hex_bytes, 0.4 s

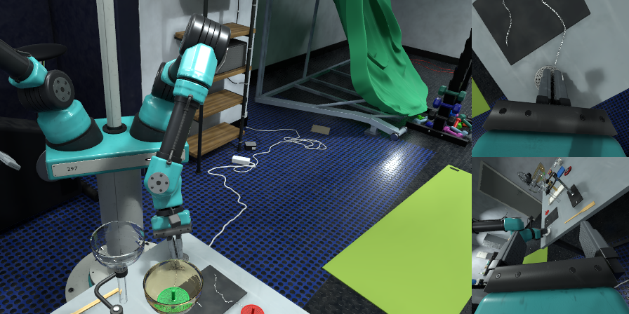R -501 560 760, 82 14 -55, -50 64 -58, 94. L -89 750 767, 24 82 -51, -97 19 -15, 5. Camera 783, 4 51 86, 100 -8 0

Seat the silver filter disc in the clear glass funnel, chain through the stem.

8008008018008008000009DF7615487FD8077D9FFF
